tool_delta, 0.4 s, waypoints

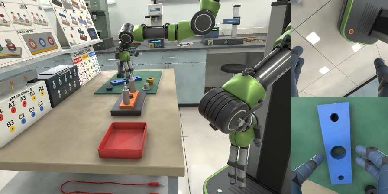R -123 273 1048, 1 100 -1, 50 -2 -86, 57, tips 0 -37 145, 12 37 147, -12 37 147. L 263 373 446, 29 95 10, 68 -28 68, 126, tips 0 75 145, 12 -74 147, -12 -74 147. Base. Camera 1114, -2 36 93, 100 5 0

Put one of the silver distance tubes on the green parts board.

R457634414500500500506t500497501i500503500m500502500 L500500500500500500500 B500500500
